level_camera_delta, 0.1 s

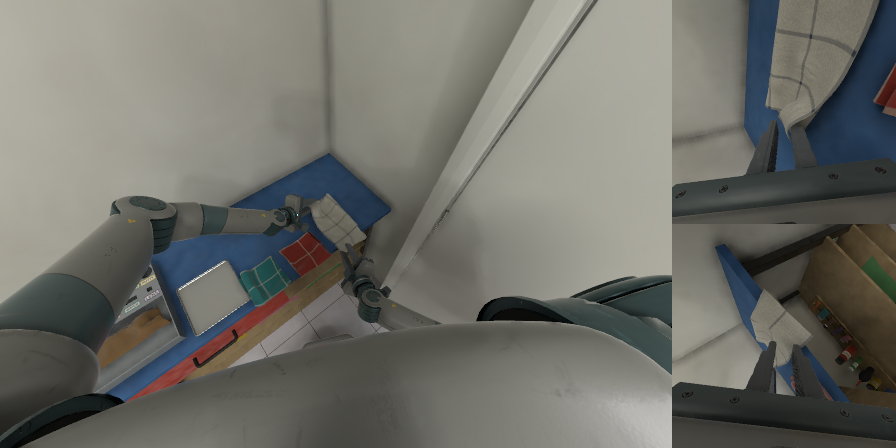R 38 798 379, -24 44 87, -50 71 -50, 26. L -98 792 587, 40 58 71, -17 81 -56, 20. Base. Head -12 58. Camera 1607, 0 85 53, 100 0 0

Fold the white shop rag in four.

R504498487500500500502 L489495491500500500500 B500500500
